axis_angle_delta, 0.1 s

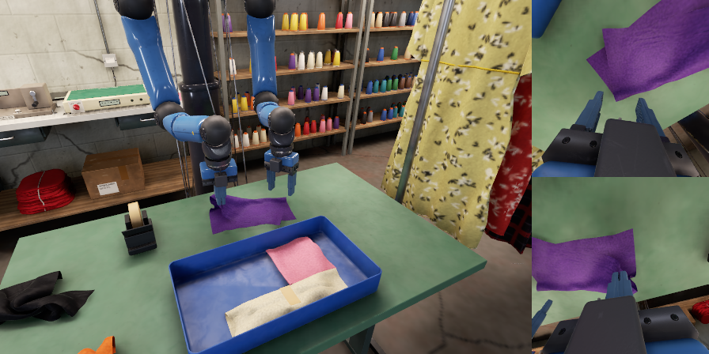R 514 -110 72, -12 0 -99, -14 -99 1, 2. L 520 88 60, 3 0 -100, -82 -58 -2, 60. Base. Camera 1227 -285 548, -79 36 -49, 42 91 -1

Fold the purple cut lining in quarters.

right position: 1.5 -0.1 -1.6; rotation: -0.17 -0.98 0.09 1.4; gripper: 0.3
left position: 0.0 0.0 0.0
base: 0.0 0.0 0.0
